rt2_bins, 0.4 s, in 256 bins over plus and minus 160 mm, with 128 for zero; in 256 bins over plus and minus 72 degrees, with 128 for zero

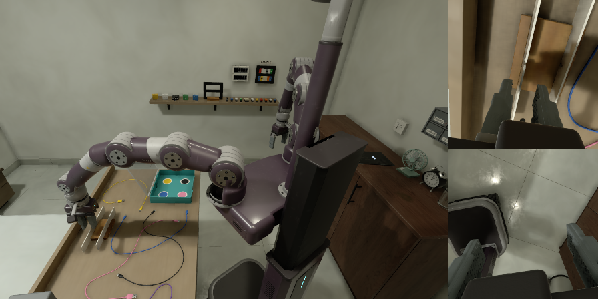R 343 -408 172, 0 0 -100, 0 -100 0, 94. L 416 598 71, 0 0 -100, -52 -85 0, 26. Base. Camera -366 533 815, 67 -52 -53, -59 -81 4

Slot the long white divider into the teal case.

0 128 128 128 128 128 128 0 131 128 114 128 128 127 185 128 128 128
